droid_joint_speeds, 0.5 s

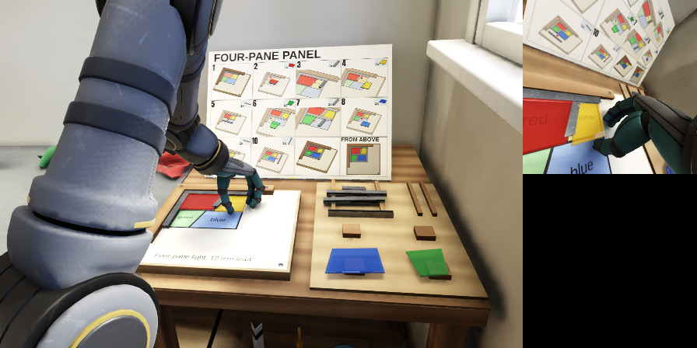R joints 29 31 42 112 102 -50 -68, 511 -24 892, -1 0 -100, 65 -76 -1, 30, tips 13 18 104, 20 61 105, 5 61 105. Torso joints 539. Base. Camera -120 -180 1269, 88 16 -44, 14 -99 -7

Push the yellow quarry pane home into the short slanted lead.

[-0.03, 0.06, -0.01, -0.08, 0.01, -0.04, -0.02, 0.62, 0.000, 0.000, 0.000, 0.000, 0.000, 0.000, 0.000, 0.000, 0.000, 0.000, 0.000, 0.000, 0.000]
